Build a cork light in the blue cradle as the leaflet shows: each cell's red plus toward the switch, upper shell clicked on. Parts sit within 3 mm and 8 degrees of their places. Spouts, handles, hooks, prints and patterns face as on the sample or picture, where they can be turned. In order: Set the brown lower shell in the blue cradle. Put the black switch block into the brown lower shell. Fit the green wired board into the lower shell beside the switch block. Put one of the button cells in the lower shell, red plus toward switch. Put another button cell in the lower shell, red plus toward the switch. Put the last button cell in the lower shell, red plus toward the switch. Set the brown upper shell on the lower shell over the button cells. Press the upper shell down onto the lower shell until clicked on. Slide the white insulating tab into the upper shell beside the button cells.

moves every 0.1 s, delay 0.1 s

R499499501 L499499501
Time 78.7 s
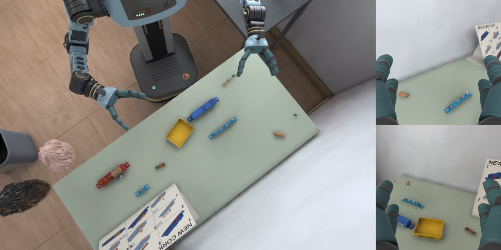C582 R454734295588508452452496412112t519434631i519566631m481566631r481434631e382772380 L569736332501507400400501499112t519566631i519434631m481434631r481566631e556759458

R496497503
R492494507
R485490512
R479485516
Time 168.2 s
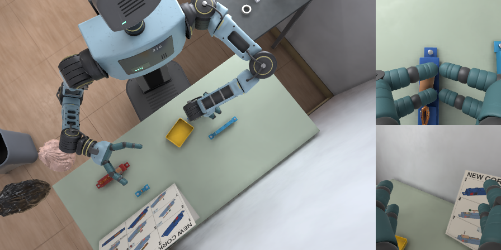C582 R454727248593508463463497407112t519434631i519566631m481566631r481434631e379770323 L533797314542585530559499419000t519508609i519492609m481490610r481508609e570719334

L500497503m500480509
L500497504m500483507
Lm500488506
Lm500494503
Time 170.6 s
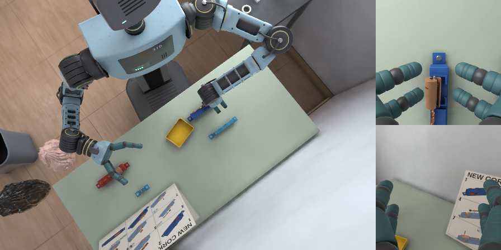C582 R454727248593508463463496407112t519434631i519566631m481566631r481434631e379770323 L535796321521597515558500419035t519525610i519475610m481474610r481525610e582716354

B494500505
B482498516
B466496528
B454495538
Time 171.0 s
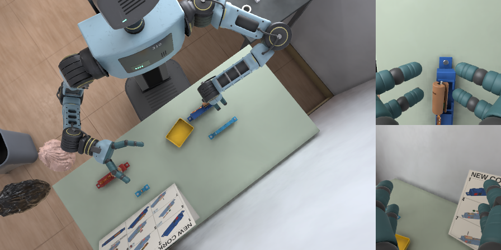C582 R456727251594509466466497406112t519434631i519566631m481566631r481434631e379770324 L535796327520597517561501421035t519525610i519475610m481474610r481525610e580716360

B447494544
B447494545
B453494539
B464496530
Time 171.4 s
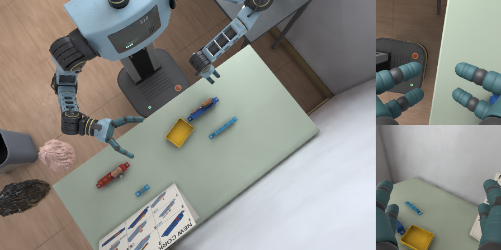C582 R457726275598508480480496402112t519434631i519566631m481566631r481434631e371770334 L524795361518597518571500430035t519525610i519475610m481474610r481525610e565716400

B479498518
R502502497
hold
hold
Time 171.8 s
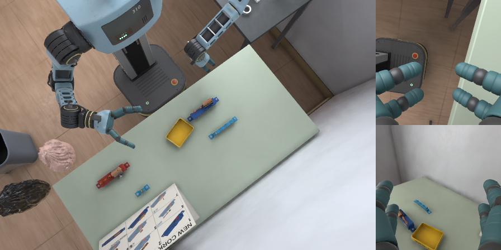C582 R457726279598508483483496402112t519434631i519566631m481566631r481434631e369770336 L522796367518597519574500432035t519525610i519475610m481474610r481525610e561716409

hold
hold
hold
hold
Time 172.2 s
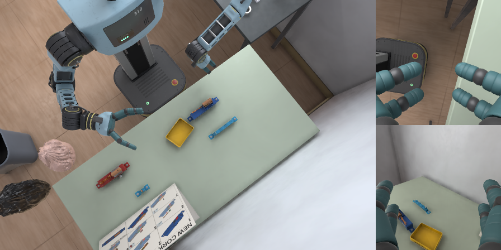C582 R457727279598508483483496402112t519434631i519566631m481566631r481434631e369770336 L522796366518597519573500432035t519525610i519475610m481474610r481525610e561716408

hold
L500500498499500499500t500496499i500504499m500504499r500497499
L500500496498500497500
L501500492497501495500t500496499r500497499
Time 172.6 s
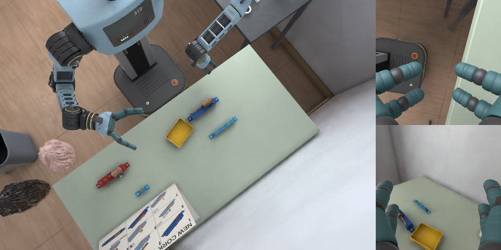C582 R458727278598509483483496402112t519434631i519566631m481566631r481434631e369770336 L522796366518597519574499432032t519524609i519476610m481476610r481524610e561716408

L502500487496501493500t500499499i500501499m500501499
L503500482494502491500t500498499i500503498m500504498r500496498
L503500478493502489500t500498500i500502500m500503500r500497500
L504501475492503486500t500499500i500502499m500502499r500498499
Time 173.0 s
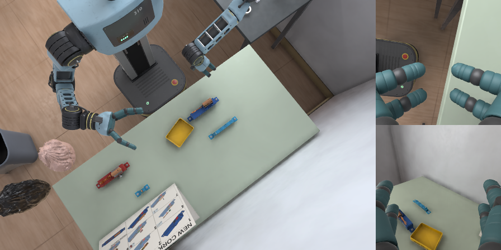C582 R458727278598509483483496402112t519434631i519566631m481566631r481434631e369770336 L523796360527595513572489431026t519521608i519479608m481479608r481521609e560716404

L504501473491503485500t500498500i500503499m500503499r500497499
L504501471491503484500t500499500i500501500m500501500r500499500
L504500469490503484500t500498499i500503499m500503499r500497499
L505500468490503483500t500500501i500499501m500499501r500501501
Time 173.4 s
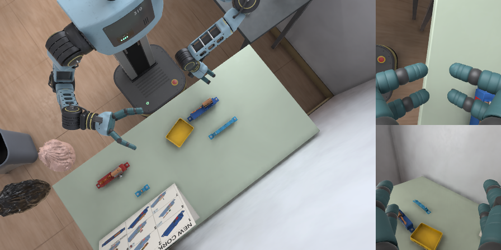C582 R458727278598509483483496402112t519434631i519566631m481566631r481434631e369770336 L525796350544590503566470431022t519519608i519481608m481482608r481519608e557717394

L505500468489503483500t500501501r500501501
L504500469490503483500e482502469
L504500471490503484500
L504500473491503485500
